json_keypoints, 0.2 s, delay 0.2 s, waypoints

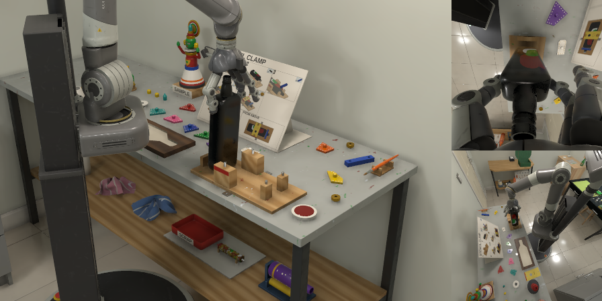R 412 -22 251, 0 0 -100, 87 50 0, 81, tips 0 -56 176, 30 98 176, 0 48 178, -30 98 176. Base. Camera 9 -1711 950, 21 87 -45, 97 -23 -1
{"arm": {"points": [412.7, -21.5, 370.8, 368.8, -46.7, 250.9, 455.9, 3.6, 250.7], "thumb": [0.0, -55.7, 175.7], "index": [30.3, 98.0, 175.6], "middle": [0.0, 48.1, 177.7], "ring": [-30.3, 98.0, 175.6]}, "base": [0.0, 0.0, 0.000]}

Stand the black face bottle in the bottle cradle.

{"arm": {"points": [450.5, -86.8, 354.6, 412.7, -108.5, 234.7, 488.0, -66.1, 234.5], "thumb": [0.0, -25.8, 171.7], "middle": [0.0, 3.9, 165.8], "ring": [-30.3, 97.9, 175.6]}}
